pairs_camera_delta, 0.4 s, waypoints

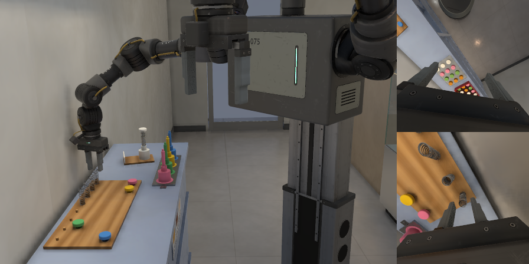R -398 136 1643, 3 96 28, -93 -8 36, 36. L 26 -67 702, 3 96 28, 66 19 -73, 110. Base. Camera 657, -3 -96 -28

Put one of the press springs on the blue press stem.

R: position x=+1 y=+31 z=+10 rotation rx=-0.1 ry=+0.0 rz=+0.1 | L: position x=+0 y=+0 z=+0 | base forward=+0 left=+0 turn_left=+0.0
